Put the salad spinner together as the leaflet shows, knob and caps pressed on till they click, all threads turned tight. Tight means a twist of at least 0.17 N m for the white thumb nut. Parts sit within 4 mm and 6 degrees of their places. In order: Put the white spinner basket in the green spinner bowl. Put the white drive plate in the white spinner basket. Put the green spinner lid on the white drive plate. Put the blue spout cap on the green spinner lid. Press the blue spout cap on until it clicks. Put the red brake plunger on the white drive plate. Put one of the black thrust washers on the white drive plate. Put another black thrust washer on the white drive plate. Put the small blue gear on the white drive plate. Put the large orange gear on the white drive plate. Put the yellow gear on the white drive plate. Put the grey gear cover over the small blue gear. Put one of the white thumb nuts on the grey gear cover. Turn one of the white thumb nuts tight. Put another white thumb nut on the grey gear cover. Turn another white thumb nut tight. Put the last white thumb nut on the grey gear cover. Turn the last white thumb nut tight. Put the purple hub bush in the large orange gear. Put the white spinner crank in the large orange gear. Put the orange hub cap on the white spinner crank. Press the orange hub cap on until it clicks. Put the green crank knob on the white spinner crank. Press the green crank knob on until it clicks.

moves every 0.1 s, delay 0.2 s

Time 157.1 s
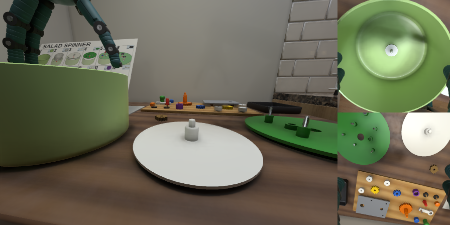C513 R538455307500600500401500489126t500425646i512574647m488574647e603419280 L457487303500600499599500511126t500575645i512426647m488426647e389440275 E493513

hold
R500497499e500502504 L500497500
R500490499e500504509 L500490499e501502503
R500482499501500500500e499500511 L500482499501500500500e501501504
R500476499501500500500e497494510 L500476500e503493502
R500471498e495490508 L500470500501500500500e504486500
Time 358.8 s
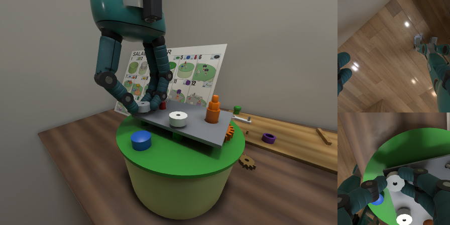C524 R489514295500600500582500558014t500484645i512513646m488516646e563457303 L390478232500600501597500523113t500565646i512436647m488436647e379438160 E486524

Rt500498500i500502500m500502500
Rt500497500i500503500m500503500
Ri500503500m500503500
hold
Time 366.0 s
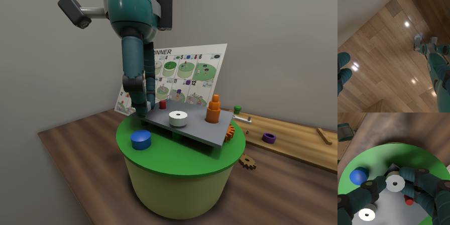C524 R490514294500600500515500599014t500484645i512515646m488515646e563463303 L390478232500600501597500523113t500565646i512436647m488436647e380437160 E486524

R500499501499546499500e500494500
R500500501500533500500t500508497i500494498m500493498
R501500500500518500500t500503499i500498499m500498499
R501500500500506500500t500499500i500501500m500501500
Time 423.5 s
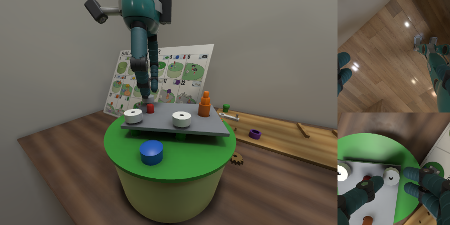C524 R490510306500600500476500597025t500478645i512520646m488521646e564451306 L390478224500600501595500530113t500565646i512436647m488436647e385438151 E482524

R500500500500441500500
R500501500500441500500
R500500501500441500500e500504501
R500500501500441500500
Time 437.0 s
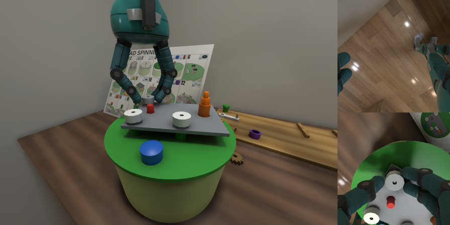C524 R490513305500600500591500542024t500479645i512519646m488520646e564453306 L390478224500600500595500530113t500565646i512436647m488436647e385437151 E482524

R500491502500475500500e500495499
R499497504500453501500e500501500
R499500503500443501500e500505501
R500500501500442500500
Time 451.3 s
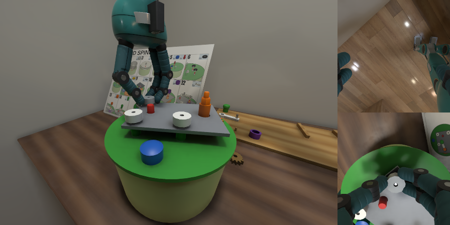C524 R490514305500600500575500567013t500485645i512512645m488517646e564461307 L390478224500600500595500530113t500565646i512436647m488436647e385437151 E482524

hold
R502502499499517500500
R502502499499530500500
R502502498499522499500
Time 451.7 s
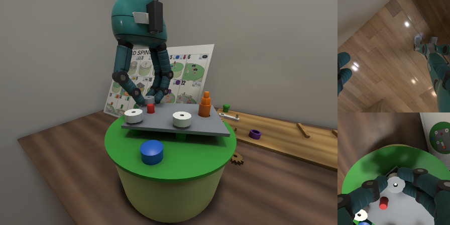C524 R490514306499600500581500559013t500485645i512512645m488518646e564461307 L390478224500600500595500530113t500565646i512436647m488436647e385437151 E482524

R502502498i500494498m500483494
hold
hold
Rt500509496i500497499m500491497
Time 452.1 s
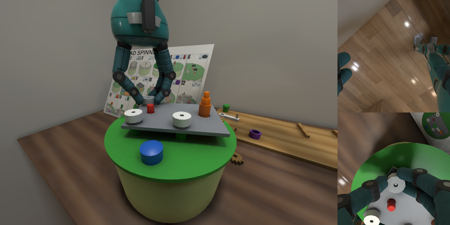C524 R490514306500600500591500542015t500483645i512512645m488519646e564461307 L390478224500600500595500530113t500565646i512436647m488436647e385437151 E482524

Rt500499500i500499500m500499500
Rt500498500i500501500m500501500
Rt500498500i500503500m500503500
R501502498500500500500t500498500i500504500m500503500
Rm500503500
R501501499i500502500m500503500
hold
R501496500i500501500m500503501
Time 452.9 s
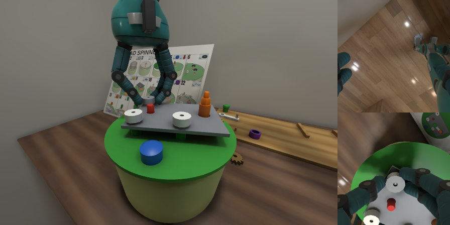C524 R490514305500600500591500542021t500481645i512516645m488521646e564461307 L390478224500600500595500530113t500565646i512436647m488436647e385437151 E482524

R500488500m500503501
R499487501500487500500m500499501e499490499
R499493503500463500500t500498500i500501500m500498500
R500498503500447501500i500502501
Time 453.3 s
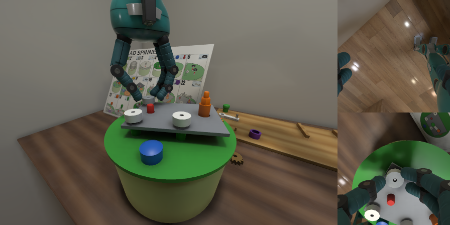C524 R490511305500600500587500549022t500481645i512517645m488523647e564458307 L390478224500600501595500530113t500565646i512436647m488436647e385437151 E482524

R501500501500442501500t500498500i500503501
R501500498501441501500i500503501
R501500497501441501500
R501501498500455500500e500500500
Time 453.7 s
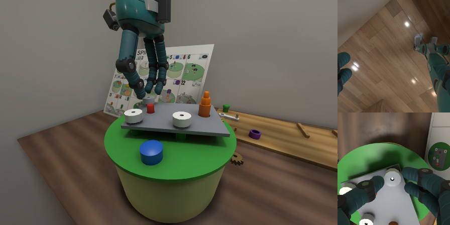C524 R490510306500600500521500598025t500479645i512519646m488521647e564460307 L390478224500600500595500530113t500565646i512436647m488436647e385437151 E482524

R501501499500479500500
R500500500
R500500500500499500500
hold
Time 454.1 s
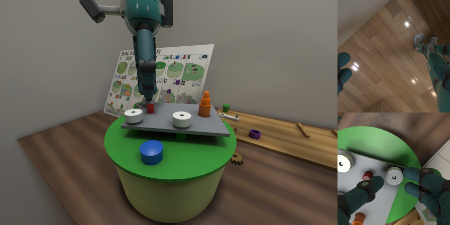C524 R490510305500600500480500598025t500478645i512520646m488521647e564460307 L390478224500600500595500530113t500565646i512436647m488436647e385437151 E482524

hold
R500507500
R500512500t500504500i500497500m500496500
R500509500m500495500
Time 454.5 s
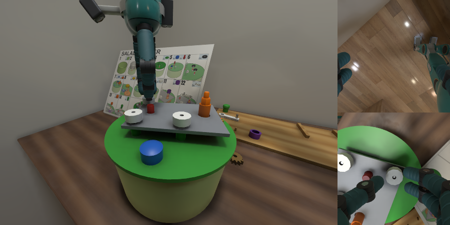C524 R491512305500600500480500598025t500478645i512520646m488521647e564461307 L390478224500600501595500530113t500565646i512436647m488436647e385437151 E482524

Rt500504500i500496500m500495500
Rt500499500i500496501m500495500
Rt500499500
R500501500t500504498i500499499m500498499
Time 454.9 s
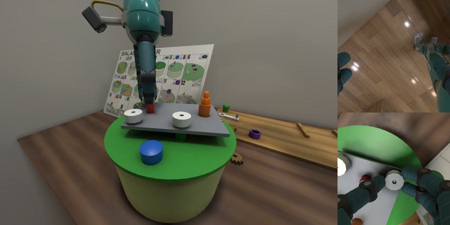C524 R490514305500600500480500598019t500480646i512517647m488516647e564462308 L390478224500600501595500530113t500565646i512436647m488436647e385437151 E482524

Rt500513496i500494497m500494497
Rt500519492i500489495m500489495
R500500500500502500500t500519492i500487495m500487495
R500501501500510500500i500487495
R499502501500518500500
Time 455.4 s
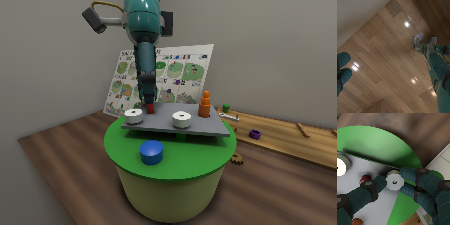C524 R491514305500600500480500598015t500484645i512516646m488515646e564462308 L390478224500600500595500530113t500565646i512436647m488436647e385437151 E482524

R499502500500522500500
R499502500500521500500m500486495
R499502501500513499500
R500502500500505499500
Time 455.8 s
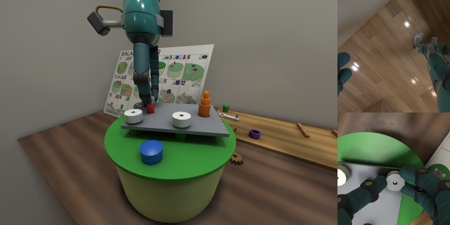C524 R490514305499600500506500600015t500483645i512515646m488516646e564462308 L390478224500600501595500530113t500565646i512436647m488436647e385437151 E482524

Ri500491497m500484494
hold
R501502500500502500500
R501502500500509500500
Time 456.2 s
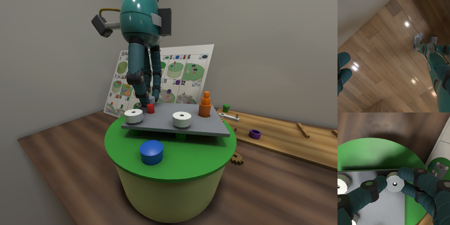C524 R490514305500600500514500599014t500484645i512513645m488516646e564462308 L390478224500600500595500530113t500565646i512436647m488436647e385437151 E482524

R501502500499517500500
R500502500499520500500
R500502500500520500500
R501502500500513500500
